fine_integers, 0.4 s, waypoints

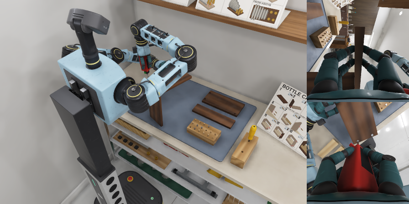R 361 22 429, 0 -4 -100, -52 -86 3, 15, tips 21 -15 128, 19 16 129, -19 16 129, -19 -18 129. L 541 -3 271, -12 -99 6, 9 5 99, 9, tips 19 13 131, 19 -12 130, -19 -13 130, -19 12 130. Base. Camera -395 -849 1291, 47 53 -71, 69 -72 -8
36061,2242,42937,29887,-8299,211,1499,2110,-1481,12757,1857,1638,12868,-1857,1631,12886,-1857,-1790,12930,54121,-320,27058,15098,-283,-1617,850,1884,1301,13057,1857,-1169,12974,-1857,-1253,13017,-1857,1218,13007,0,0,0

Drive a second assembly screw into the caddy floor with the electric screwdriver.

36338,2201,41800,26938,-15191,-259,15,1796,1341,11121,1857,-2700,9570,-1857,-2657,9470,-1857,2603,9566,53863,-312,26893,15083,-123,-1617,0,1888,-1623,11354,1757,2873,9715,-1957,3035,9519,-1957,-3087,9105,20,-9,1
